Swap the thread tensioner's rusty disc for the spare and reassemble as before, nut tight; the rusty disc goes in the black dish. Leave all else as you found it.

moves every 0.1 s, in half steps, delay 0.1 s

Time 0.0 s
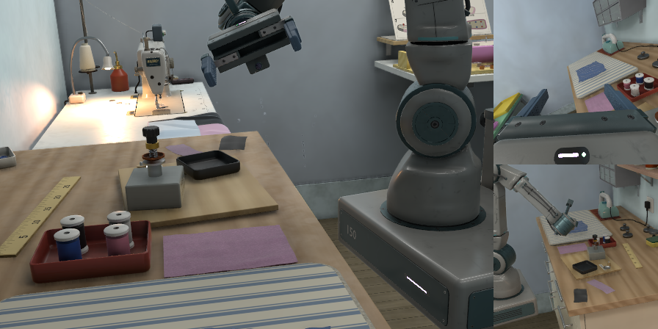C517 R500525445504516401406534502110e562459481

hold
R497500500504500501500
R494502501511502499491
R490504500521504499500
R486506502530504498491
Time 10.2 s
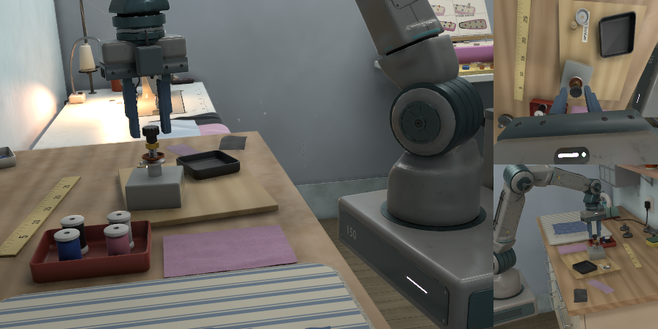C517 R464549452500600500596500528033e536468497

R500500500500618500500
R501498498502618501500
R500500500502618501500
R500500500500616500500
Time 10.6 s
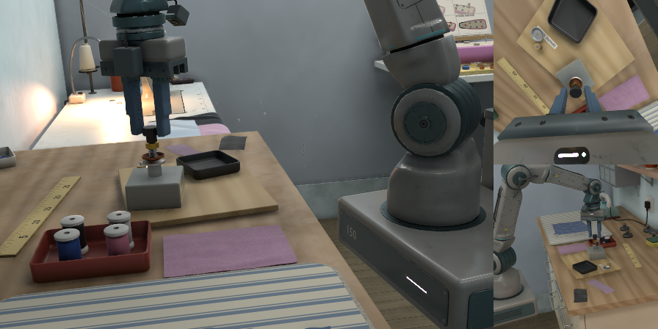C517 R464549452500600500586500449033e539465490

R500500500500616500500e505496484
R502500501500618500500
R500500500502618501500
R500500500502618501500
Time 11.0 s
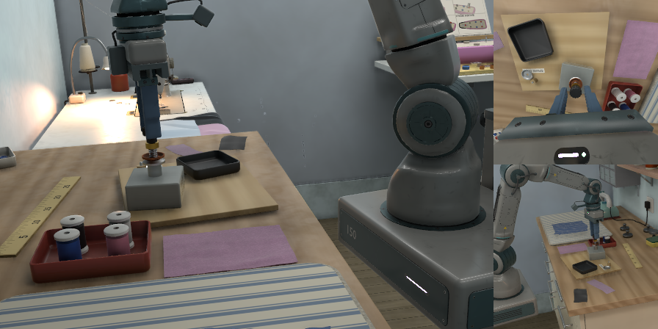C517 R464549452500600500521500402033e541464486

R500498500502618501500
R500500500500618500500
R500500500500618500500
R500500500500618500500e502500494
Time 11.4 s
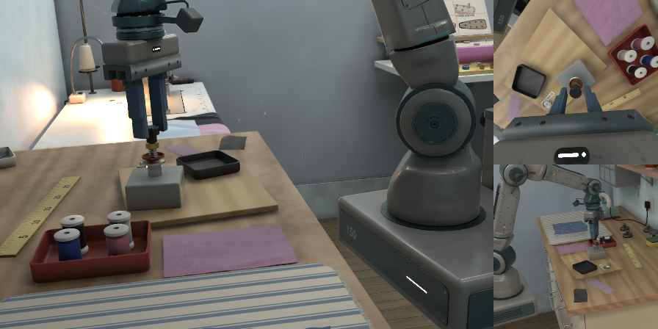C517 R464549452500600500443500418033e542463482

R500500500502618501500
R499500502502618501500
R500500500502618501500
R502498501500618503500
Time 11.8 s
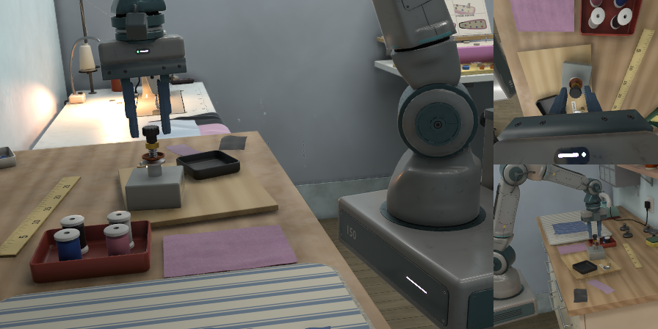C517 R464549452500600500401501486033e542463480

R502500501500618503500
R500500500500618500500
R498500499500612500500
R500500500500580500500
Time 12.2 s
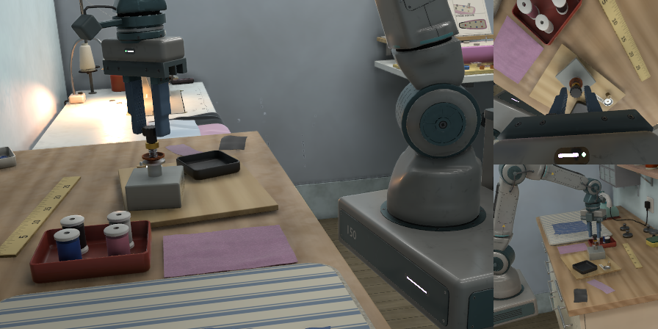C517 R464549452500600500422500563033e543463478

R500500500502536501483
R500500500500470500500e498500509
R499500502500416500500
R500500500498386499500
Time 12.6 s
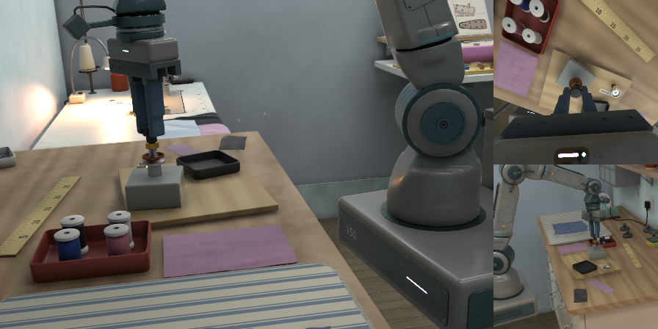C517 R464549452500600500429500570022e543463477

R500500500498380499500
R500500500498380499500
R500500500498380499500
R500500500500380497500
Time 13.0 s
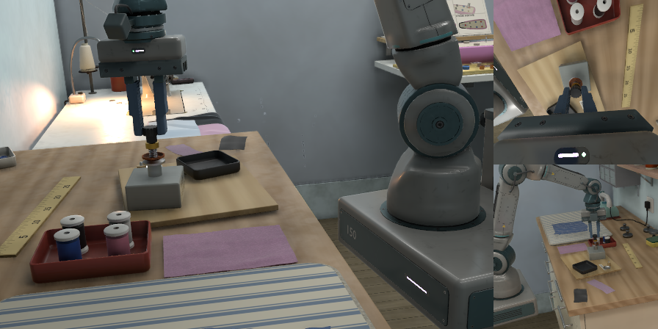C517 R464549452499600500400499495022e543463479

R500500500500380497500e492502517
R500500500500380497500
R500500500500380497500
R500500500500380497500
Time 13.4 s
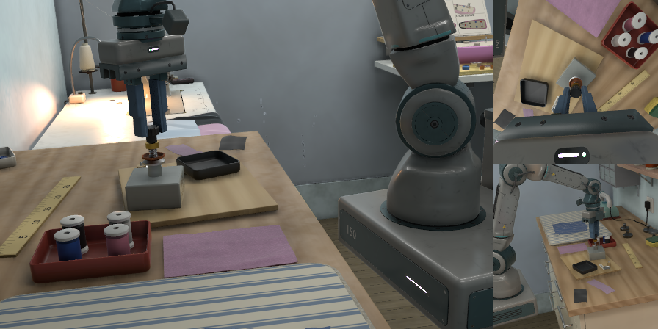C517 R464549452499600500437500422022e543463482

R500500500500380497500
R500500500500380497500e491504518
R500500500501380498500
R500500500501382498500
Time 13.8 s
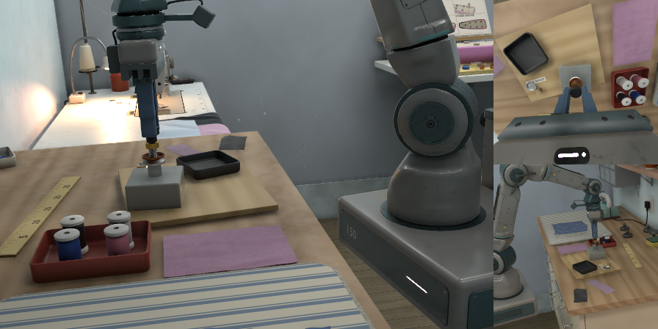C517 R464549452500600500515500401021e541463484

R500500500500382500500e490506523
R500500500500380500500
R500500500498380499500
R500500500500380497500
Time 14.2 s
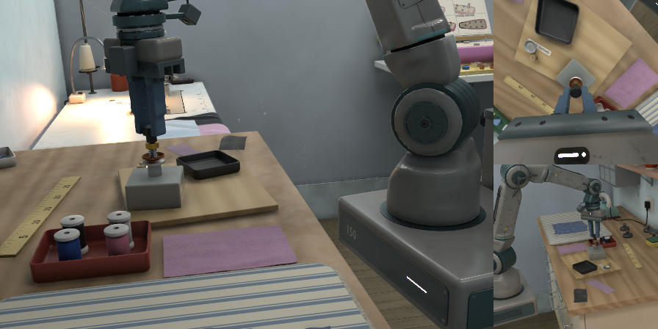C517 R464549452500600500583500445021e540464488

R500500500500380497500e484512533
R500500500498380499500
R500500500498382499500
R500500500498382499500e475520544
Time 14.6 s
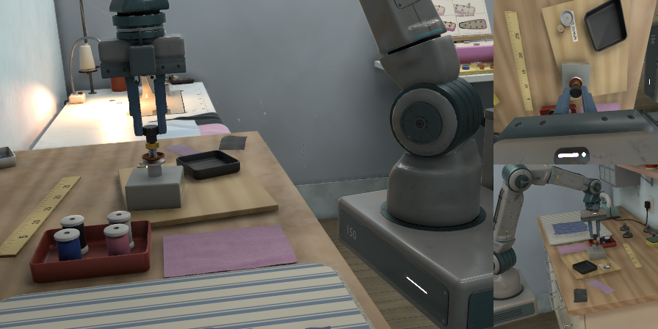C517 R464549452500600500597500524021e538466494

R500500500500380497500
R500500500500380497500
R498500499500380497500
R500500497500380497500
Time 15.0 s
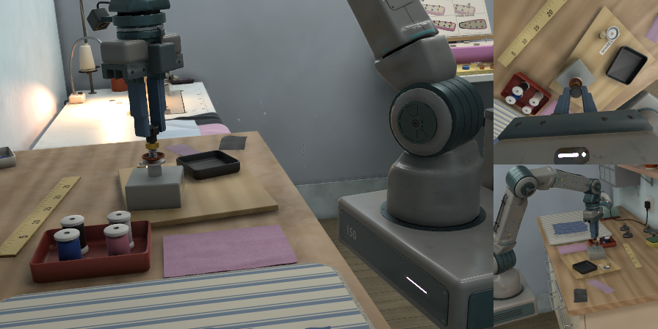C517 R464549452500600500547500588021e533471503

R500498497500380497500e458542553
R500496497498382499500
R498496499498388499500
R500494497500426500500
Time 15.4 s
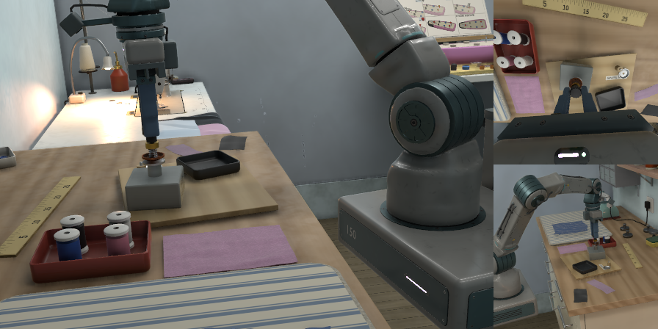C517 R464549452500600500467500594021e526478514

hold
hold
R500494497500500500500
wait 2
R500496497500548500511
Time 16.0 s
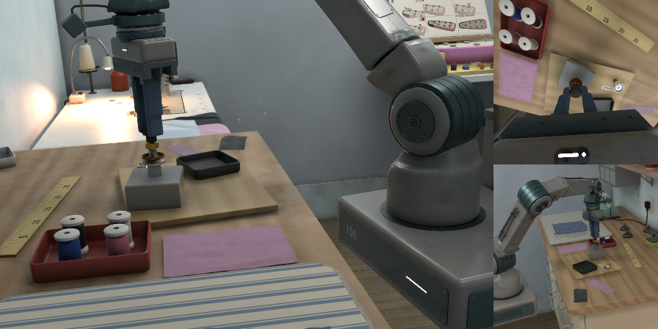C517 R464549452500600500446500584021e522482518

R500496497500594500500
R501496498502618501500
R500500500502618501500
R500500503502618501500
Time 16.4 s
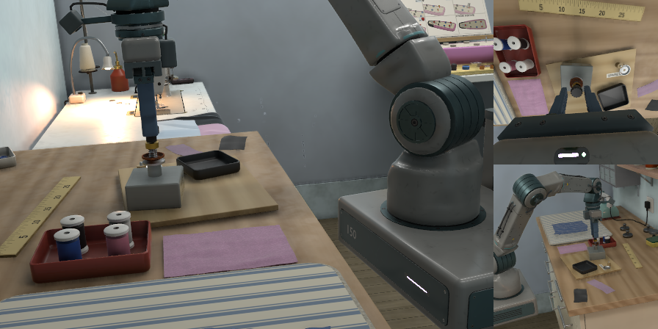C517 R464548452500600500494500600032e527476511

R502500501500620500500e532468454
R502500501500620500500
R500502500499618502500
R500500500502618501500
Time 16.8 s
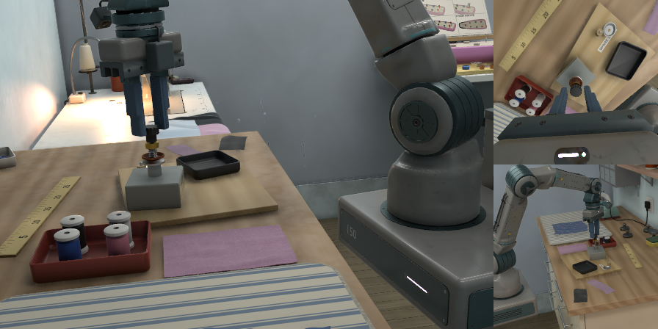C517 R464548452501600500570500572032e534469501

R500498500502618501500
R500500500502618501500
R500500500500618500500e514492473
R500500500500618500500
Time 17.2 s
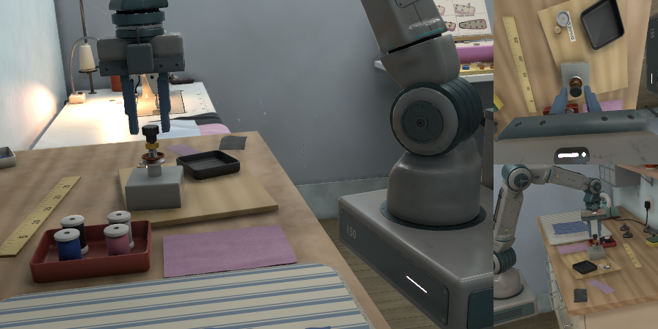C517 R464549452500600500600500497032e538465492

R499500502500618500500
R500500500502618501500
R500500500502618501500
R500500500502618501500
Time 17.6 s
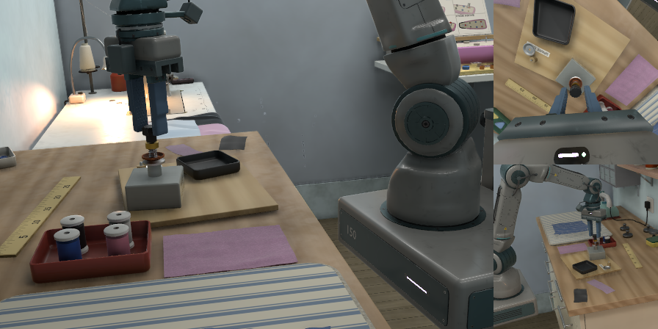C517 R464549452500600500566500425032e540464487

R500500500500620500500e504498488
R502500501500620500500
R500500503500618500500
R500500500502618501500
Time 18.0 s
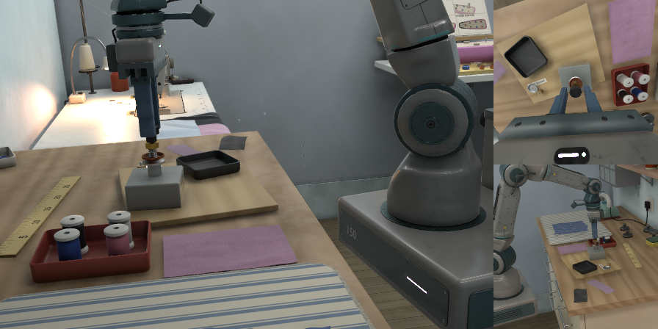C517 R464549452500600500489500401032e542464484

R500500500502618501500
R500500500500618500500
R500500500500618500500
R500500500502618501500
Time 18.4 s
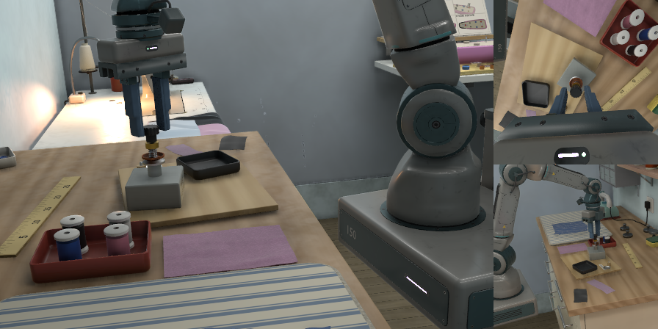C517 R464549452500600500420500441032e543463481

R501500498502620501500e504498495
R501500498502620501500
R499502502502618501500
R500502500502618501500
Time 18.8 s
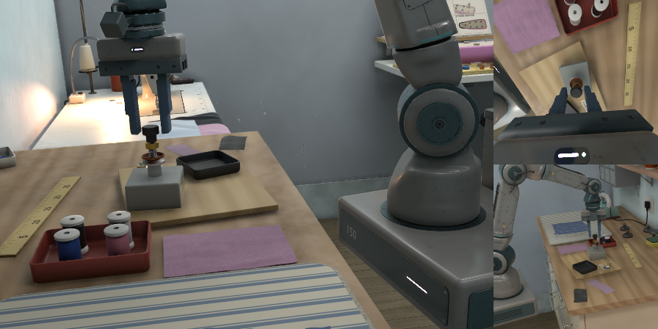C517 R464549452500600500402500519032e543463479

R500500500500612503500
R500498500499580502500
R500500500500536500483
R500500500500470500500
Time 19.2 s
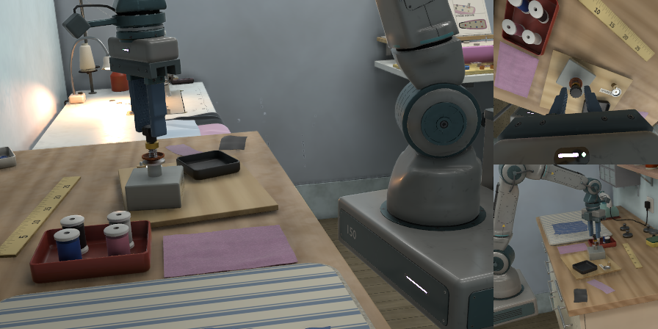C517 R464549452500600500440500580032e544463477

R500500500500416500500
R500500500498386499500
R500500500498380499500e496502515
R500500500498380499500
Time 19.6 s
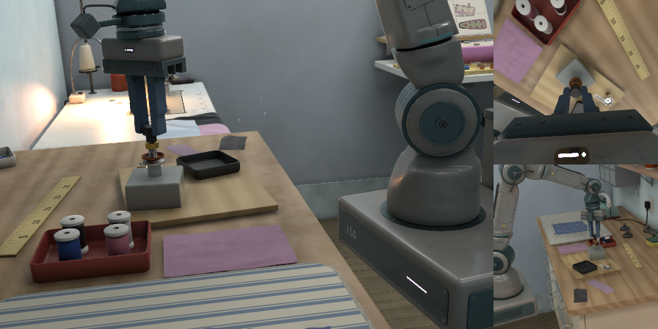C517 R464549452500600500412500547021e544463478

R500500500498380499500
R501500498500382497500
R501500498500380497500
R501500498500380497500
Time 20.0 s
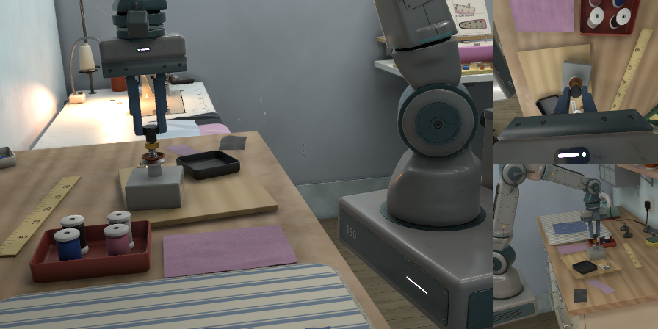C517 R464549452499600500406499467021e543463480

R501500498500380497500e492502517
R503500500500380497500
R503500500500380497500
R503500500500380497500
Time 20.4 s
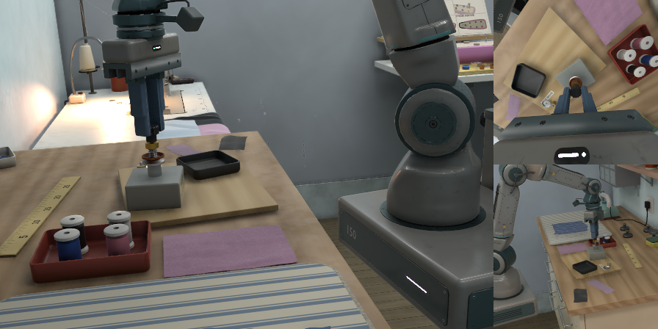C517 R464549452499600500461499408021e542463483

R503500500500380497500
R502498501501380498500e488506521
R502498501501380498500
R502496501501382498500
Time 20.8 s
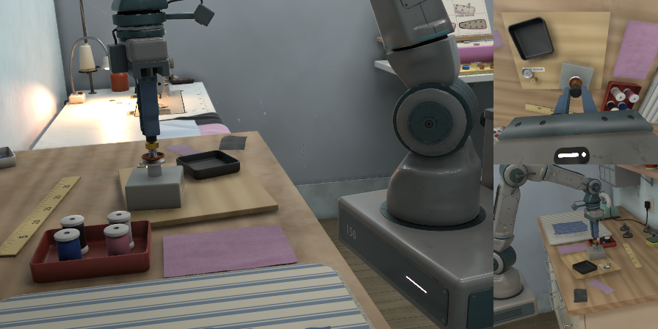C517 R464549452499600499543500410021e541464485

R502494501501388498500
R502494501501426498500
hold
hold
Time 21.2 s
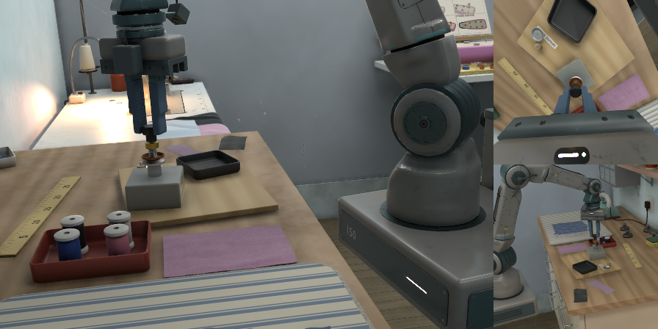C517 R464549452500600499592500460021e540465489

R502494501501500498500
hold
R502496501501496498500
R502498501501488498500
R502500501501464498500e490506515
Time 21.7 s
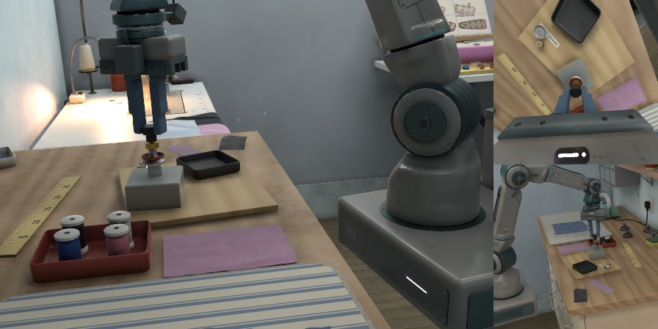C517 R464549452500600499593500464021e540465489

R502500501501428498500
R500502500498400499500
R500500500498390499500
R500500500500390500500e480514538
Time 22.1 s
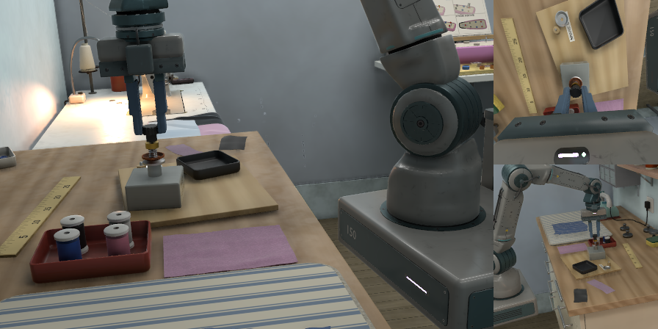C517 R464549452500600500599500516021e538466493

R500502500500390500500
R500500500500388500500
R500500500500388500500
R500500500498390499500
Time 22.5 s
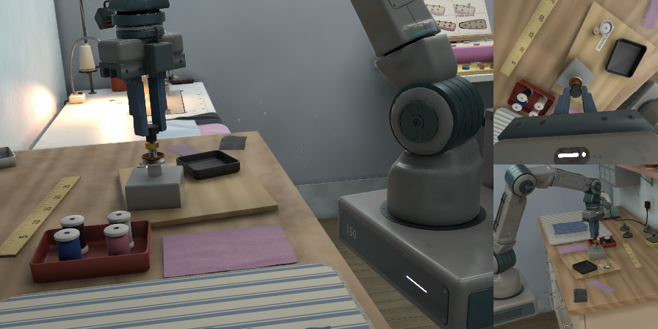C517 R464549452500600500560500580021e534469501

R500498500498390499500
R498498499500390500500e463540550
R500496500500388500500
R498496499500412500500
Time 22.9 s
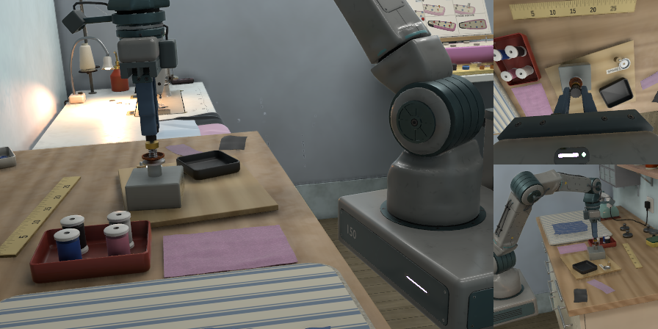C517 R464548452500600500487500599021e528475511

R498498499500454500500
hold
hold
hold
R501492498500506500500
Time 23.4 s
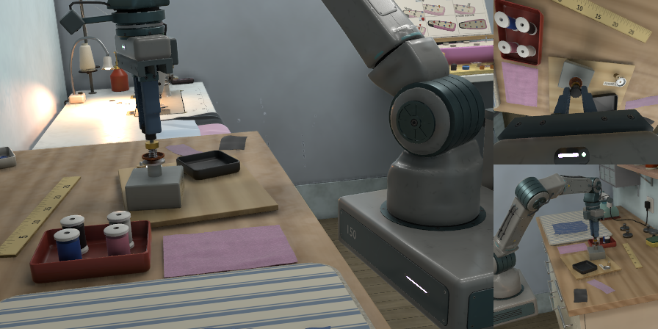C517 R464548452500600500458500591021e524480515

R504484498500512500500
R521484499500522500500
R540492501500532500500
R554498502500538500500
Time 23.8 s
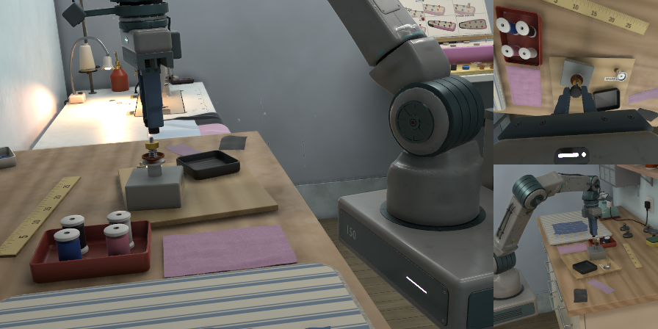C517 R466546452500600500468500595021e527478514

R560502502500538500500
R561504500500538500500
R558508501500538500500
R553514501500538500500
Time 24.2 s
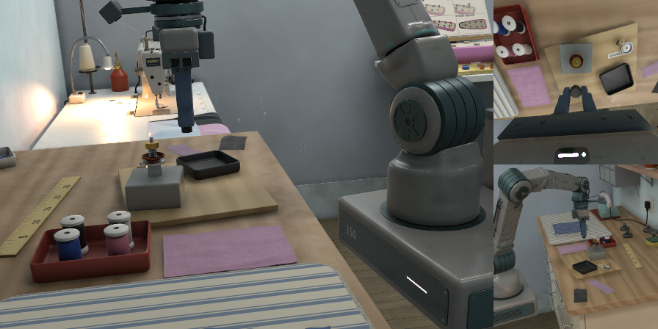C517 R478546452500600500494500600021e539471512

R547520502498538499500
R538528500498538499500
R530536501500538500500
R523544500501538498500
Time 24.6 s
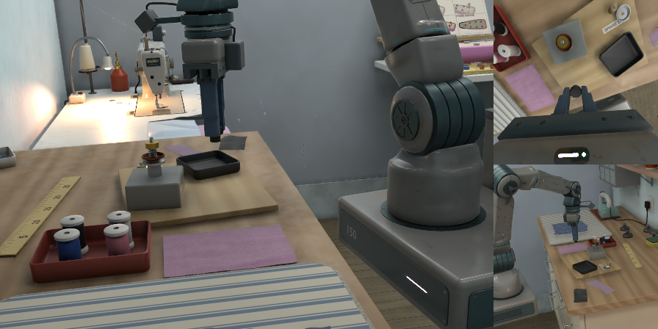C517 R487551452500600500521500598021e548467510

R517550501500538500500
R511554499500538500500
R507558501500536500500e502488456
R506554499500534500500
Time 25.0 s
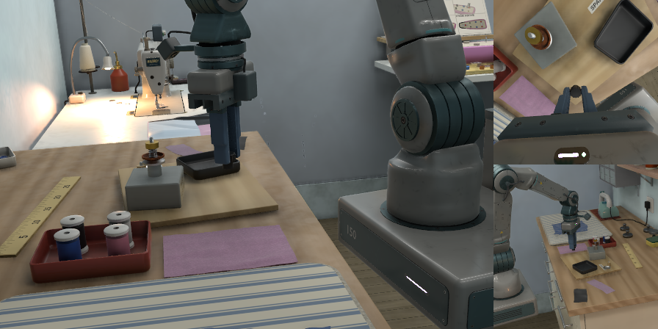C517 R490561451500600500546500589021e551464504

R504546501500528500500
R503532500500516500500
R500522500
R500512500
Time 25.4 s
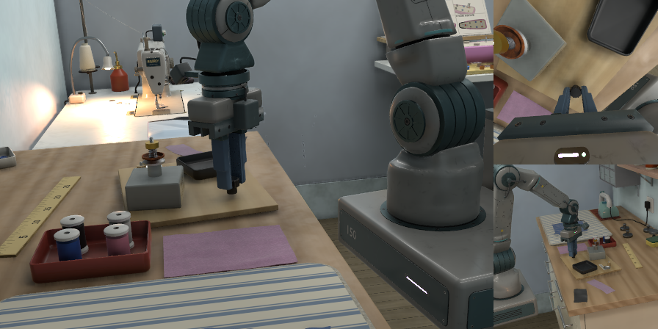C517 R491570451501600500560500580021e549463497

hold
hold
R500500500500500500512
hold
hold
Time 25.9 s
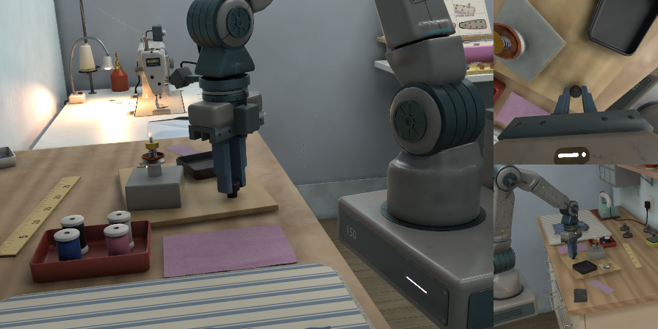C517 R491571451501600500560500580027e548464497

hold
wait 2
R500496500499506502500
R500492500497514500500
R500484500496524502500
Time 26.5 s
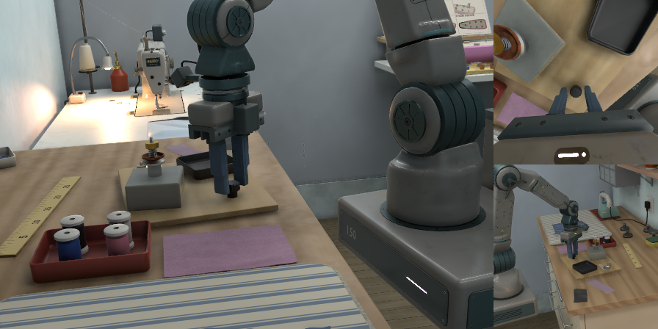C517 R491570451500600499562501579033e549463497

R498478499493532502500
R500474497493538502500
R500474497492538501500
R498476499492538501500
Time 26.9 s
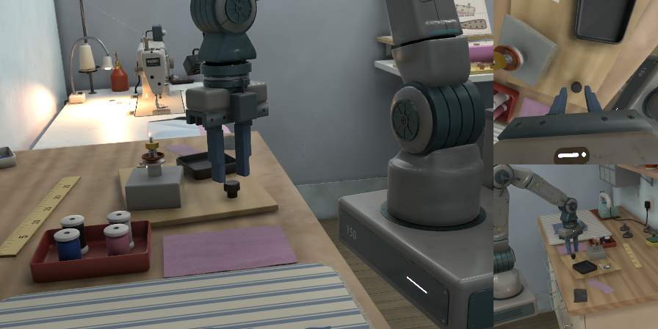C517 R491566451498600495578505562033e555462494

R498476499492538501500
R498474499492538501500
R498474499492538501500
R498474499490538503500
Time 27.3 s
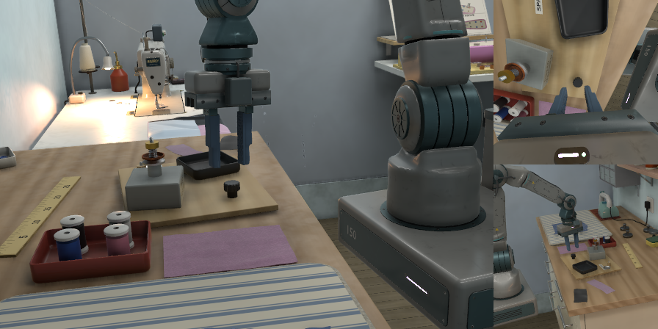C517 R491561451495599490592508539033e560461495

R498474499492538504500e523500516
R498476499493538502500
R497476498492538501500
R494478498492538501500
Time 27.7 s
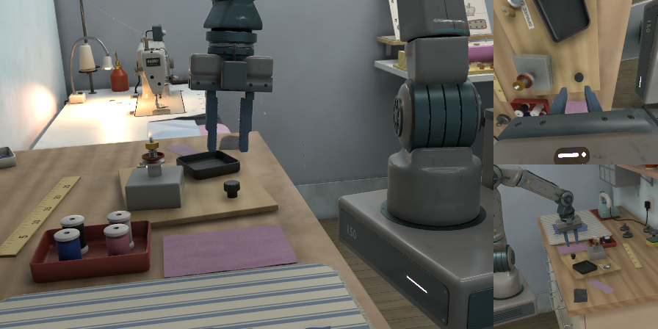C517 R490556450490599486599511513033e564461499

R493478499492538501500
R493482499493538502500
R490484500492538504500
R486486502490538503500e516498492
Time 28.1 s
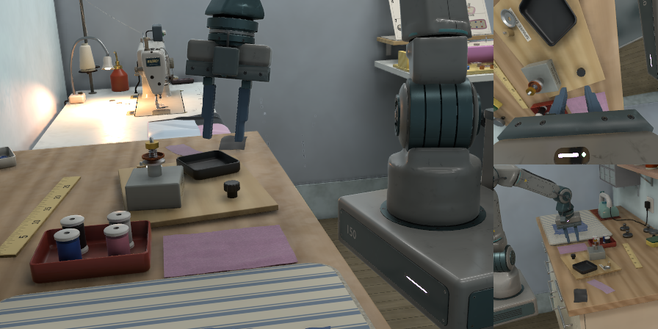C517 R489552450485598484598513485033e568461501

R484488500492538501497
R483490499492538501497
R483492499493538502500
R480494502493538502500
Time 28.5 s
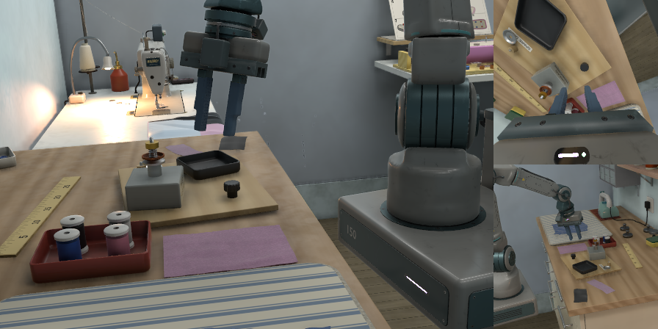C517 R486549450479596483590512459033e570461499

R478496503493538502500e498500496
R476498504490538503500e498500493
R475498503490538503500e497498485
R473500502492538501500e495496481
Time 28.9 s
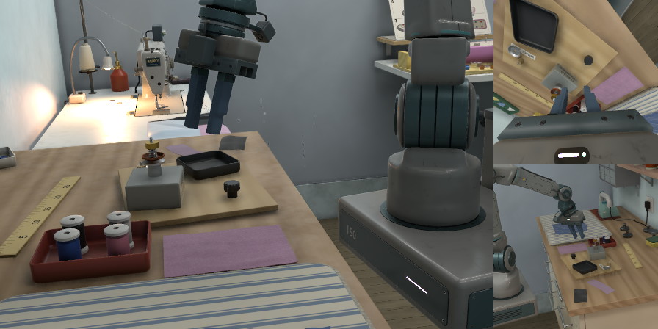C517 R481548451473595484576510436030e570461498

R472502500493538502500e491496483
R472502503493538502500
R473500504493538502500
R475502503490538503500
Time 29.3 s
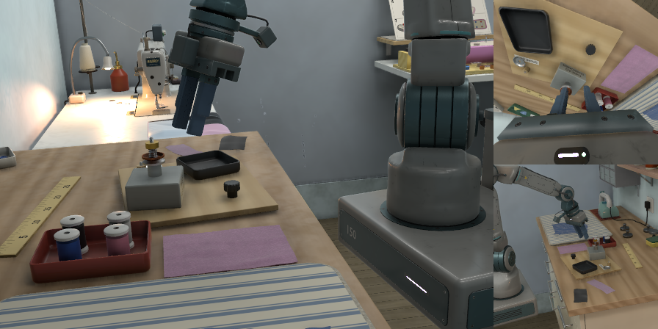C517 R476549452468594487556507417030e569460493

R473502504490538503500
R473502504492538501500
R475500503493536502500
R480500502495530503500
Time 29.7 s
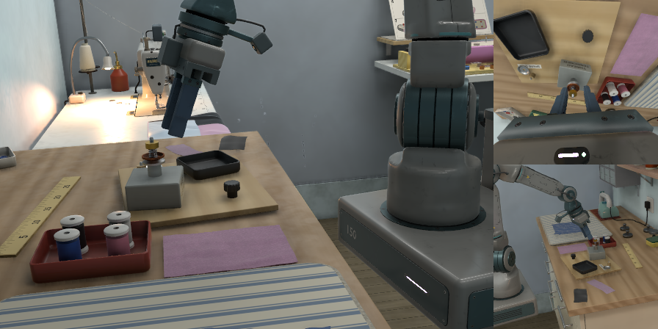C517 R470549452464593490532502405030e567459487

R488500503496520502500
hold
R497500500
R500500500500500500500
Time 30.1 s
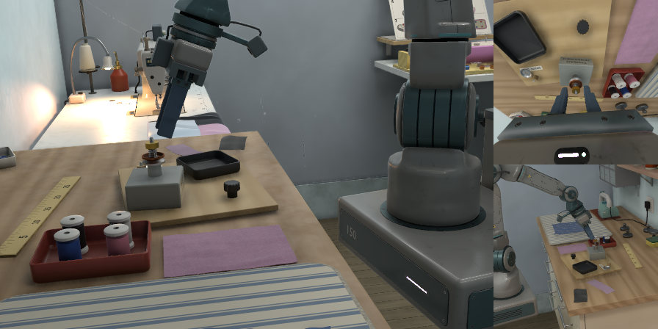C517 R468549453462592492520500402030e566459484

hold
hold
R496502499
R488506498
R480514497
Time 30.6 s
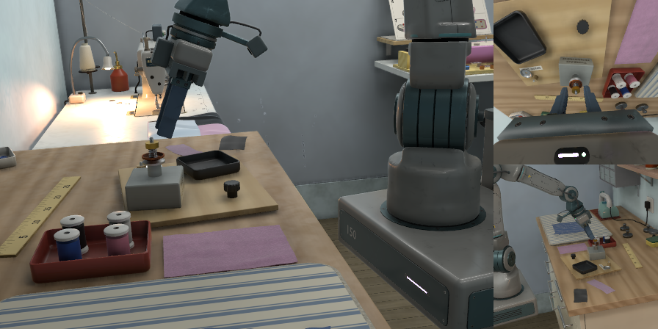C517 R468549453462592492520500402030e566459484

R475516493
R478514495
R484510498
R493506499500496500500
